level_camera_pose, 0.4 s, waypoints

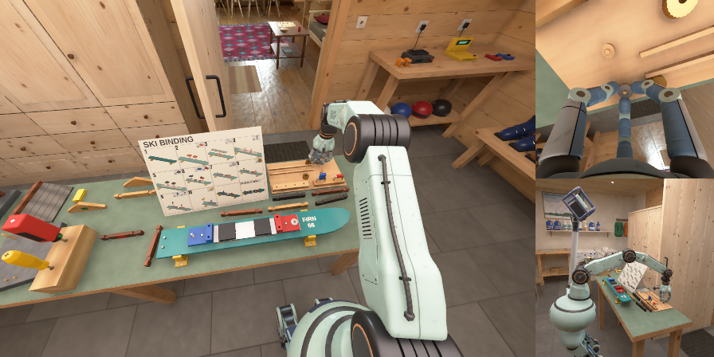R 245 649 626, 1 100 0, -75 1 66, 20, tips 0 -18 147, 16 10 147, -16 9 147. Base. Head -9 52. Camera 678, 0 78 62, 100 0 0
R561662407501600500425501566020t500500500i500500500m500500500 B500500500 E500500

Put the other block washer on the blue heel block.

R561662407501600500425501566003t500507498i493495497m507496497
